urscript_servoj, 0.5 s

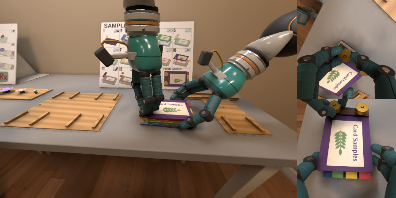R joints 66 72 -70 117 -81 37 -129, 417 -105 26, 11 67 -73, 99 -8 7, 87, tips 0 -53 146, 12 51 146, -12 50 147. L joints 96 34 -80 101 89 -83 -67, 408 -4 50, 0 1 -100, 90 44 1, 13, tips 0 15 145, 12 -15 146, -12 -15 146. Torso joints 472. Base. Head -3 30. Camera 198 -5 188, 87 -4 -50, -5 -100 0
servoj([1.1526, 1.2549, -1.2255, 2.0399, -1.4057, 0.6418, -2.2561]) # right
rq_move(79) # right
set_thumb([0.000, -0.053, 0.146]) # right
set_index([0.012, 0.051, 0.146]) # right
set_middle([-0.012, 0.050, 0.147]) # right
servoj([1.6841, 0.5957, -1.3901, 1.7560, 1.5467, -1.4538, -1.1752]) # left
rq_move(229) # left
set_thumb([0.000, 0.015, 0.145]) # left
set_index([0.012, -0.015, 0.146]) # left
set_middle([-0.012, -0.015, 0.146]) # left
set_torso([0.472])
set_base([0.000, 0.000, 0.0000])
set_head([-0.0518, 0.5224])

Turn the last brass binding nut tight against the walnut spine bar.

servoj([1.1527, 1.2550, -1.2256, 2.0399, -1.4061, 0.6418, -2.2552]) # right
rq_move(109) # right
set_thumb([0.000, -0.048, 0.146]) # right
set_index([0.012, 0.047, 0.147]) # right
set_middle([-0.012, 0.046, 0.147]) # right
servoj([1.6844, 0.5953, -1.3873, 1.7559, 1.5470, -1.4566, -1.1757]) # left
rq_move(222) # left
set_thumb([0.000, 0.017, 0.145]) # left
set_index([0.012, -0.017, 0.146]) # left
set_middle([-0.012, -0.017, 0.146]) # left
set_base([0.000, 0.000, 0.0001])
